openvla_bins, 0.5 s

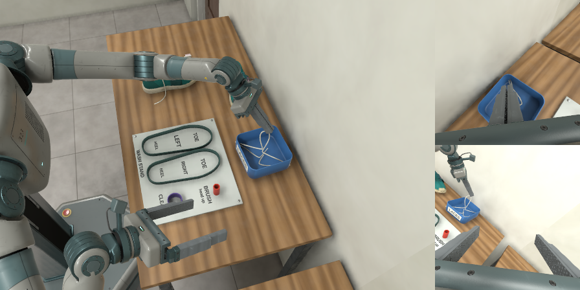R -31 170 779, 82 -14 56, 57 35 -75, 128. L 176 -56 1168, 58 66 48, -42 75 -51, 2. Base. Camera 1114, 1 -56 -83

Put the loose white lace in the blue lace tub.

128 128 128 128 128 128 255 136 145 184 128 128 128 5 128 128 128
